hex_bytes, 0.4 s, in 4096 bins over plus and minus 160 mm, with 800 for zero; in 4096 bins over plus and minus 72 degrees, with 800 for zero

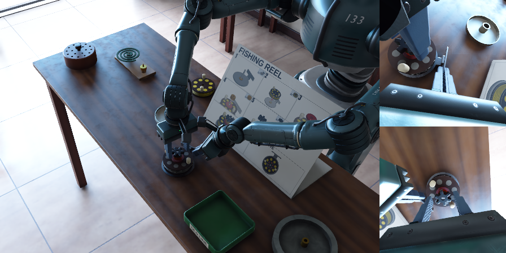R -33 878 815, 0 100 0, -85 0 -53, 50. L 29 929 859, -54 77 33, 52 0 85, 3. Base. Camera 949, 0 69 72, 100 0 0

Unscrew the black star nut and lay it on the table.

7FC802809804804811E7E800800800800800800FEF800800800
